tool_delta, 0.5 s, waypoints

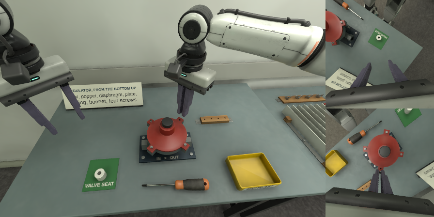R 68 350 329, 0 100 0, -76 0 65, 8. L -267 312 252, 0 100 0, -71 0 -70, 64. Base. Head 0 46. Camera 489, 0 72 70, 100 0 0

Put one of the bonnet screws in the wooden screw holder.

R369425506501500500493 L500500500 E499500
